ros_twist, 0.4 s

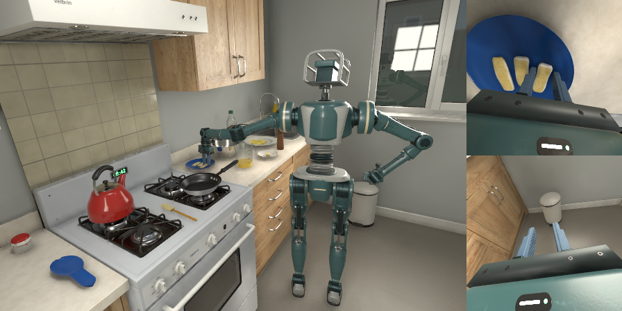R 242 -304 796, 91 -2 -42, -4 -100 -2, 34. L -32 733 933, -8 4 -100, -40 -92 0, 33. Base. Camera -1559 -27 1574, 88 33 -33, 33 -94 -6

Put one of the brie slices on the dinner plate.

right_twist: {linear: {x: 0.000, y: 0.000, z: 0.000}, angular: {x: 0.00, y: 0.00, z: 0.00}}
right_gripper: {position: 0.034}
left_twist: {linear: {x: 0.003, y: 0.005, z: -0.002}, angular: {x: 0.00, y: 0.00, z: 0.00}}
left_gripper: {position: 0.027}
cmd_vel: {linear: {x: 0.000, y: 0.000}, angular: {z: 0.000}}
